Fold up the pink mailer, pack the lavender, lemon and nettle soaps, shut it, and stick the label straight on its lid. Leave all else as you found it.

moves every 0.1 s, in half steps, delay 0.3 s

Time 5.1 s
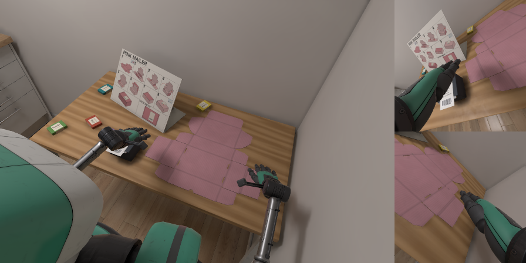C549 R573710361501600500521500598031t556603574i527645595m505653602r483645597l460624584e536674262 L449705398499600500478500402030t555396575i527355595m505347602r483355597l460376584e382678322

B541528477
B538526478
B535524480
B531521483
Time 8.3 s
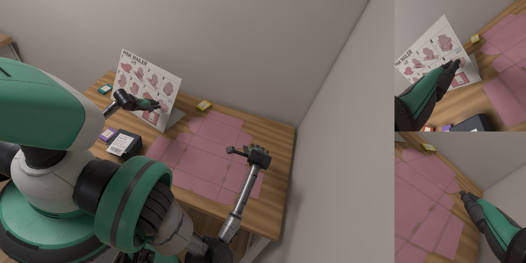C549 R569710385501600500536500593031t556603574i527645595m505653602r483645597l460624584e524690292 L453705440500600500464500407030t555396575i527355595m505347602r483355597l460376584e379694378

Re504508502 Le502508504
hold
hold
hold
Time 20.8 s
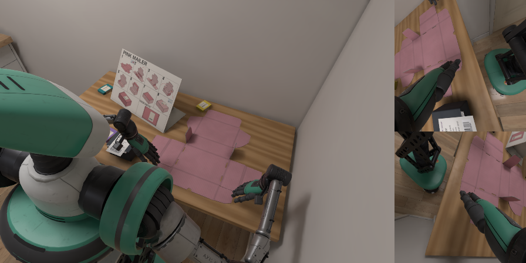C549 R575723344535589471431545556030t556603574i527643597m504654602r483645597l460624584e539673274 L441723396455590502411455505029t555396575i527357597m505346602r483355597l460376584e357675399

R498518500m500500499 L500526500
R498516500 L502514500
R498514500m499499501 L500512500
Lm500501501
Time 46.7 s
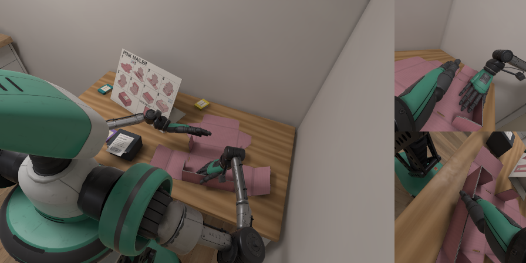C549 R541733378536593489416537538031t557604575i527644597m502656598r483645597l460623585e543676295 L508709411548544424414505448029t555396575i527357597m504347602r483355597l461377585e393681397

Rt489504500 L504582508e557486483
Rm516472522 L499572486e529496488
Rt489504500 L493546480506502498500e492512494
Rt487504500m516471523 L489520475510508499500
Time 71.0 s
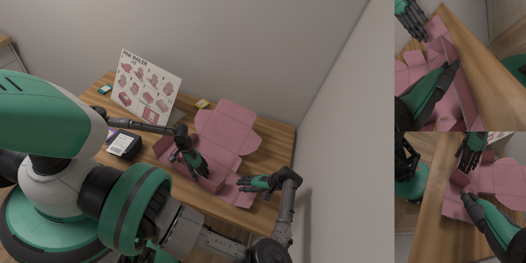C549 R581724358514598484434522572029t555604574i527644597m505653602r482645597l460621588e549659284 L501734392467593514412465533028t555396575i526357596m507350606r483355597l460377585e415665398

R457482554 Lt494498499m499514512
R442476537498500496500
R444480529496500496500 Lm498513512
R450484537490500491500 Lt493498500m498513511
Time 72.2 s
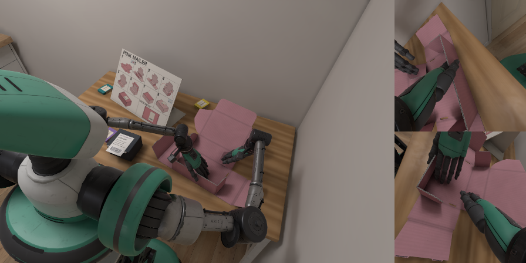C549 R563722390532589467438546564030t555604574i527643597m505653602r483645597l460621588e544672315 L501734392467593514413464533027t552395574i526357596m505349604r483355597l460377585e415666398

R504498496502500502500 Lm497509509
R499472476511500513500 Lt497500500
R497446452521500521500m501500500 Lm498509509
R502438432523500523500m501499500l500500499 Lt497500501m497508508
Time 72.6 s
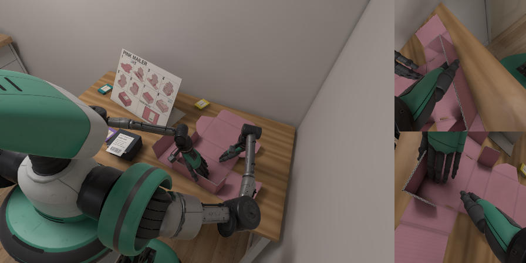C549 R562723392535587464440550562030t555604574i527643597m504654602r483645597l460621587e544673316 L501734392466593514413464533027t553395574i526357596m504348603r483355597l460377585e415666398

R506444426519500521500 Lt499500501
R507466454511500515500l500500499 Lt500500501
R505490486l499503496 Lt499500500
Lt498499500m496508507
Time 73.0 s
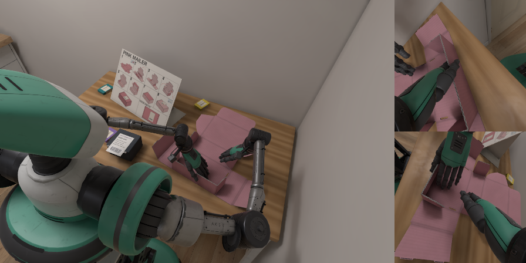C549 R561712382523595477434532568030t555604574i527643597m505653602r483645597l461620588e549666296 L501734392466593514413464533028t553396574i526357596m505348603r483355597l460377585e415665398

Lm496507507
Lt498500500
Lt495499501m495508508
R506504502 Lm495507508
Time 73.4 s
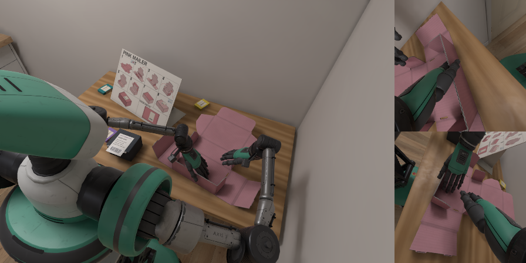C549 R561710378519596481433527569029t555604574i527643597m505653602r482645597l460620588e549664293 L501734392466593514413463533029t555396574i526357596m506348603r483355597l460377585e416666397

R508506502 Lt499500501
Lt498500500m495507507
R506504504 Lt498499500m495507507
Rl500502497 Lt498499500m494506506
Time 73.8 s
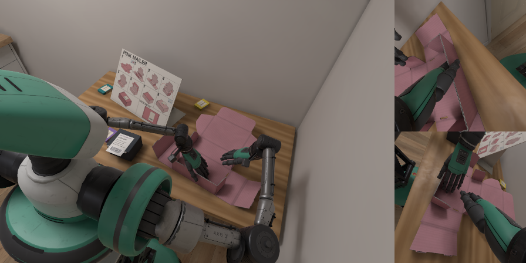C549 R561710378519596481433527569029t555604574i527643597m505653602r482645597l460620588e549665294 L501734392466593514413463533029t554396575i526357596m505347603r483355597l460377585e416665397

Lt499500500m494507507
Lt497499500
R504502506498504504500
R501502516495512516500 Lt499500500m494507507
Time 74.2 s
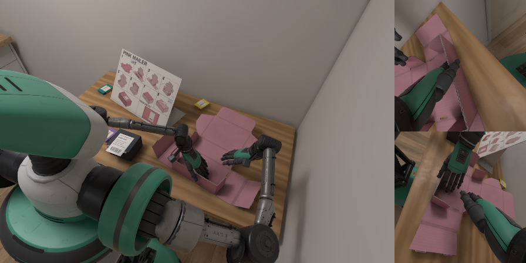C549 R561710378519596480433527569029t555604574i527643597m505653602r482645597l460620588e549665294 L501734392466593514413463533029t555396574i526357596m505347602r483355597l460377585e416665397

R499502526493520526500 Lt498499500
R498504530492524530500 Lm495506506
R500504530492524530500 Lt498500500
R498504530492524532500 Lt495499501
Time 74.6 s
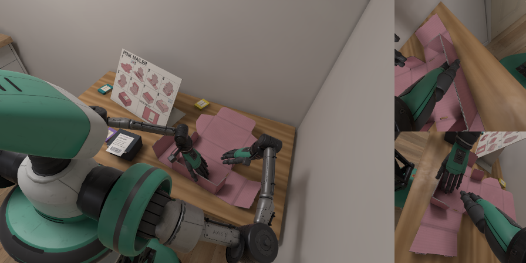C549 R560710380511597478435524572029t555604574i527643597m505653602r483645597l461620588e548667298 L501734392466593514413463533029t555396574i526357596m504347602r483355597l460377585e416665397

R498504530490524532500 Lt497500501
R498504530490524530500 Lt499500501
R500504528490524530500
R498506528492524530500 Lm494506506
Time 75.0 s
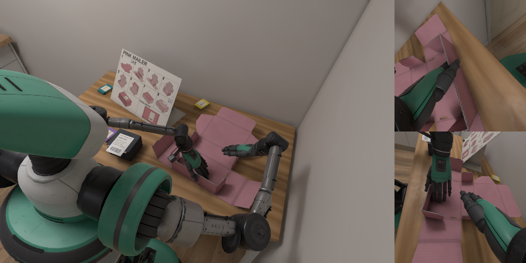C549 R558710385484595473445514582029t555604574i527643597m505653602r483645597l461620588e546671308 L501734392466593514413463533029t554396574i526357596m504347602r483355597l460377585e416666397

R498506528492524530500
R498506528492524530500 Lt498499500
R498508528492524530500
R498510528492524530500
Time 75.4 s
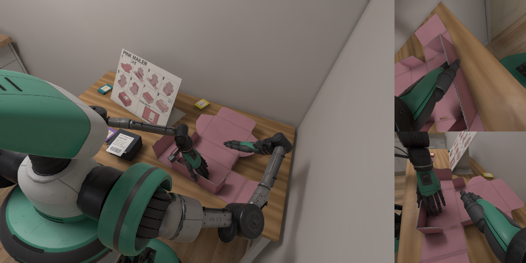C549 R556710391459587472457509590029t555604574i527643597m505653602r483645597l461620588e544672315 L501734392466593514413463533030t555396574i526357596m505347602r483355597l460377585e416665397

R499518526490522530500 Lt495498500
R501536526492522528500
R501554522493518524500 Lt496499500
R499558510495510514500
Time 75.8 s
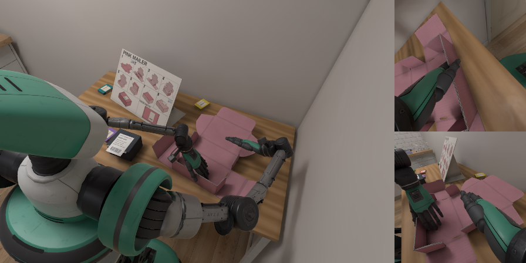C549 R554711396436573477472506596029t555604574i527643597m505653602r482645597l461621588e542674321 L501734392466593514413463533029t555396574i526357596m504347602r483355597l460377585e416665397

R496554494500502502500
R495536480506496498500 Lt495499501
R495520474512490497500 Lt496499501
R498510470522484495500
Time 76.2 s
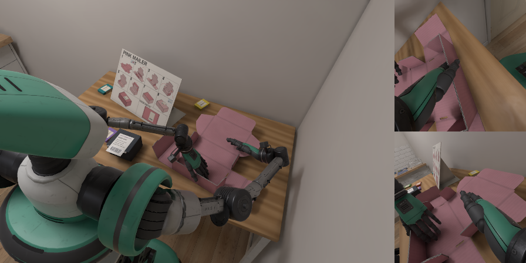C549 R552720399424562481481507598029t555604574i527643597m505653602r482645597l461621588e539675326 L501734392466593514413463533029t553395574i526357596m504347602r483355597l460377585e416666397

R500506468526478495500 Lt496499500
R498508462524472497500l499501498 Lt497499500
R496512460522468497500l499501498 Lt498500500
R494518460524472497500 Lm495506507
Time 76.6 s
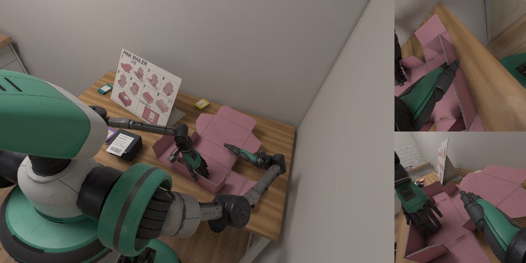C549 R551724393428567483473495596029t555604574i527643597m505653602r483645597l461622587e539679320 L501734392466593514413463533029t553395574i526357596m504347602r483355597l460377585e416665397

R492524464524478495500l500497502
R490530465526482493500l499499500 Lt500500501
R488536467529484492500l499497502 Lm495505506
R488542469529486492500l498499499 Lm495505505
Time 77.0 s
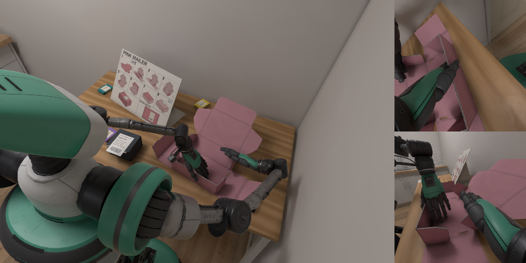C549 R550725386435574484454477586029t555604574i527643597m505653602r483645597l461624584e539680316 L500734392466593514413463533029t553396574i526357596m504346602r483355597l460377585e416665397

R488544471525488491500l498496502e492514464 Lt497499500
R487546473521490491500l497498499 Lt496499500m495505506
R487540477515494491500l497498500
R485524481502498498500l498500499 Lt495498500
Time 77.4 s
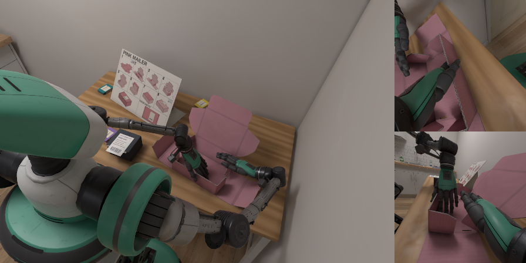C549 R548729381443582499442461572029t555604574i527643597m505653602r482645597l461625583e537684307 L500734392466593514413463533029t555396575i526357596m504347602r483355597l460377585e416665397

R485512485492498504500l499498502 Lt496498500m495505504
R486512491492498504500 Lm495505504
R490516497498500500500l500497504 Lt498500500m496504504
R494522506506500496500 Lm497506506
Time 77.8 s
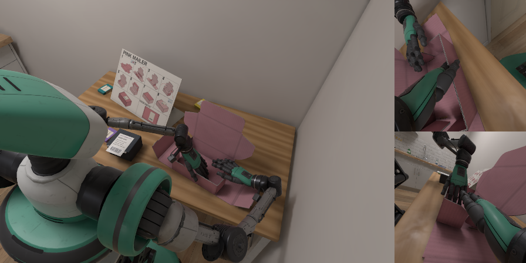C549 R545734376448585506438457566029t555604574i527643597m505653602r482645597l458626579e535686300 L500734392466593514413463533029t553395574i526357596m504346602r483355597l460377585e416665397

R497528510510500493500l501497505
R497530512513500491500
R497530510511498491500l501496506 Lt499500500m496507507
R498526506
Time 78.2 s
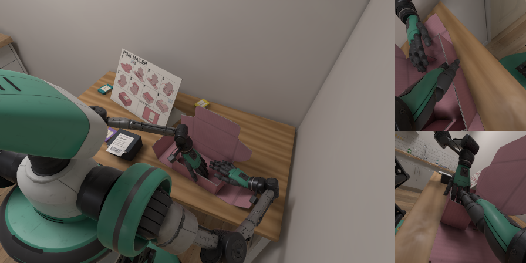C549 R543735376450586510437456564029t555604574i527643597m505653602r482645597l459625580e533688298 L500734392466593514413463533029t553396574i526357596m504346601r483355597l460377585e416665397

R498522502496498500500t502499501l501496506
Rl501496506 Lt500500501
Rt501499502l501496506
Rt501499502l501495507 Lm496508508
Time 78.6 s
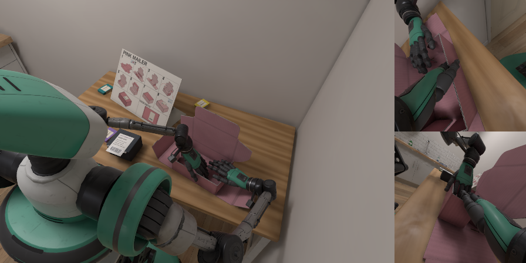C549 R543737379455587518434454559029t555604573i527643597m505653602r482645597l459625581e532688297 L500734392465593514413463533029t553396574i526357596m505346600r483355597l460377585e416665397

Rt498500502 L498514506t498499500
Rt497500502 L498492506t497499500
Rl500494507 L488464507t496499500
R496524498t496500502l500494508 L463436512m498507508e476462533
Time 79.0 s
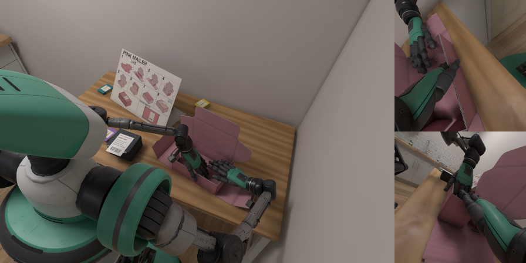C549 R543737379455587519434453559030t558603574i527643597m505653602r482645597l460625582e532688297 L500734392465593514413462533030t555396575i526357596m504346600r483355597l460377585e416665397

L443418521t501500500m501499500
Rt497500502l500492509 L432414532t504501500m503495496
Rt497501501l500491511 L436416543500500504500t504501500m503494494
L437424555
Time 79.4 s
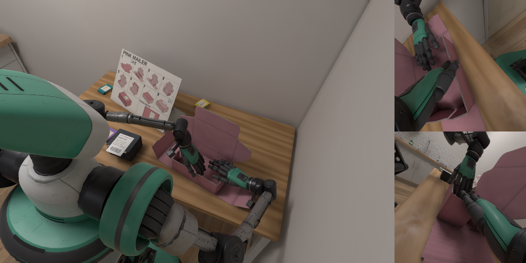C549 R544737379456587520434453558030t555604575i527643597m505653602r482645597l460626581e532689296 L493722394460591515415457531025t551395575i526357596m501353608r483355597l460377585e410659403

Rt498501500 L434436563m501498497
Rt499500500l499493508 L428452572498502500500
Rt498501500 L426470580498506498500
Rt500500499 L425490584498508498500e425488512
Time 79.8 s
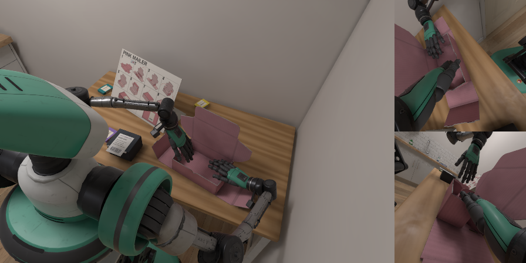C549 R544736379456587520433453558029t554604575i527643597m505653602r482645597l461625583e532689296 L479706405460590515415457531029t555396575i526357596m504347603r483355597l460377585e396653410

Rt501500500l500492509 L425506586498508498500
Rl500491509 L425512586496508496500
Rt501500500 L425514584498508498500
L424518580502508506500
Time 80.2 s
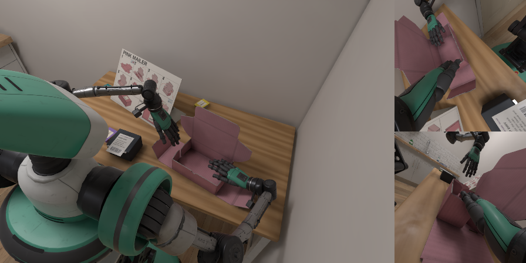C549 R544736379456587521433453558029t554605574i527643597m505653602r482645597l460624584e532689296 L462702422463591516416459536029t555396575i526357596m504347602r483355597l460377585e380651413

Rt501499500l499493507 L430530566505506512500
Rt500500501l499494506 L454562542505502514500
Rt501499501 L481588517505500510500e504518496
L508590500e514526495
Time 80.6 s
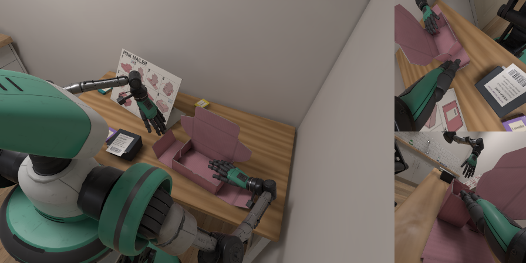C549 R544737379456587520434453558029t555605574i527643597m505653602r482645597l460621586e532689296 L445706438462590519419457540029t555396575i526357596m504347602r483355597l460377585e369652412

Rl499495506 L520576493500500500500
Rl499495505 L525556487498500496500
Rt500499502l500494506 L527540485498500494500
Rl500494506 L527534485496500494500
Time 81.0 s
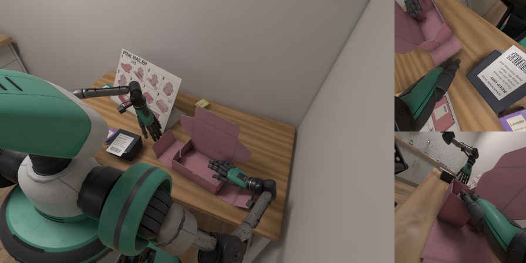C549 R544737379456587520433453558029t556604574i527643597m505653602r482645597l460622586e532689296 L444724439458588521421453539029t555396575i526357596m504347602r483355597l460377585e371657411

L525530487496500494500
Rt501499501 L516518493
Rl499496505
hold
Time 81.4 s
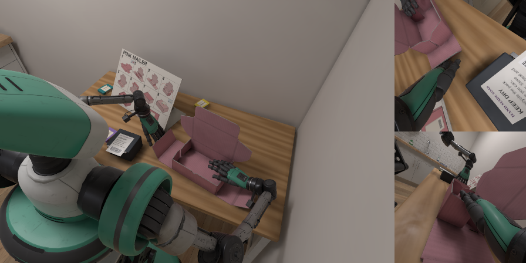C549 R544737379455587520433453558029t556604575i527643597m505653602r482645597l461621586e532689296 L449731436462590519419457540029t555396575i526357596m504347602r483355597l460377585e374661410

hold
hold
L512506495498500498500
L519508489496500496500
L519492489493500488500m500499500
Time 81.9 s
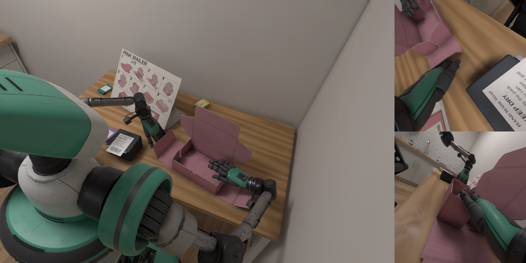C549 R544737379456587520433453558030t557603574i527643597m505653602r482645597l460624584e532689296 L449732435462591519419458540029t555396575i526357596m504347602r483355597l460377585e374662410

L517474491489500479500
Rt500500501l499493508 L523472487487500473500i500501501m501495495
L531478482487500473500i500500501m501496496
Rt497500501l500492509 L539486476487502477500m501493493
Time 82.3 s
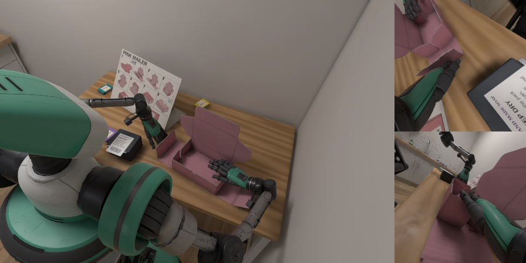C549 R544736379456587520433453558030t557603575i527643597m505653602r482645597l460624584e532689297 L452731434468593515416464541027t555396575i526358597m504351607r483355597l460377585e372663409

Rl501491509 L546494472489502481500m501489489
Rl502491510 L550500473491502483500i500497497m500487486
Rt498500500 L543506474493502486500i500498498m500488486e510510497
Rl501495505 L529510484496500494500m500489488
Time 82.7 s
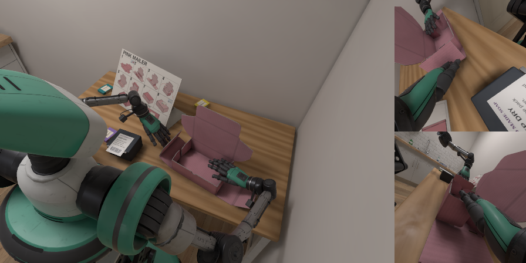C549 R543736379456587520434453558030t556603575i527643597m505653602r482645597l459623585e532689297 L457727430485599508411483543023t555396575i527359599m505357613r483355597l460377585e370665408

Rt500500501 Li500504505m500490488
Li499506508m500492489
Rt502499501l499495504 Li499502503m500494492
Lm499496494
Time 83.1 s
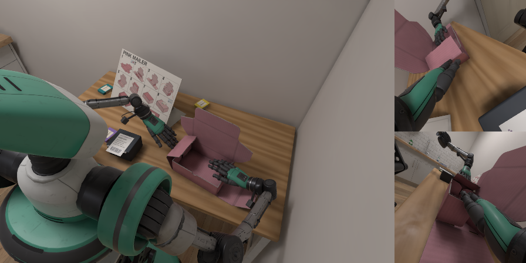C549 R544736379456587520434453558029t553604574i527643597m505653602r482645597l461621587e532689296 L464727426496600502410495544032t555396575i527353592m505346601r483355597l460377585e371667407

Rt502499501l499496504
Rt501499501 Li500499498m499498496
Rt502498502l498497504 Lm499497496
Rt502498502 Lm499502503
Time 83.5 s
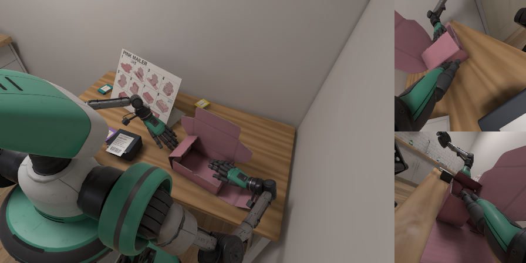C549 R544737379455587519434453559028t553605574i527643597m505653602r482645597l461620587e532689297 L464728426494600503410493544032t555396575i526356597m505342596r483355597l460377585e371667407

Lt509506503i500502502m500503505r500501501
Lt522529518i499512512m500512513r500521516l501506506
Rt503498501 Lt516559536i499523518m501526519r503567521l505537519
Lt484583545i498529519m502541521r506596489l515573504
